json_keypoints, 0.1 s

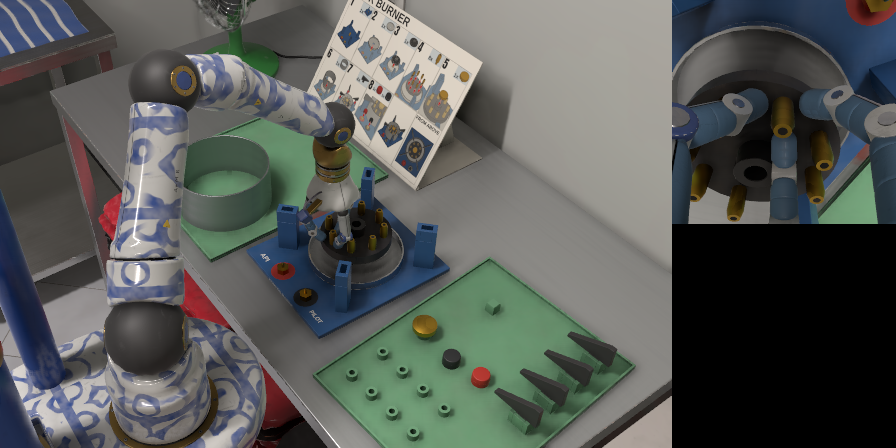R 490 179 97, 0 0 -100, 13 99 0, 24, tips 0 -20 146, 17 10 146, -17 10 146. Base. Camera -149 -734 1175, 42 59 -69, 82 -58 0
{"arm": {"points": [489.9, 179.6, 217.5, 486.9, 157.6, 97.5, 492.9, 201.4, 97.5], "thumb": [0.0, -20.3, 146.3], "index": [17.1, 10.1, 146.2], "middle": [-17.4, 10.1, 146.1]}, "base": [0.0, 0.0, 0.000]}

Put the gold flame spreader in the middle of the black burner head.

{"arm": {"points": [489.9, 179.6, 221.8, 486.9, 157.3, 101.9, 492.9, 201.8, 101.8], "thumb": [0.0, -20.7, 146.0], "index": [17.4, 10.3, 146.2], "middle": [-17.6, 10.3, 146.1]}, "base": [0.0, -0.2, 0.000]}
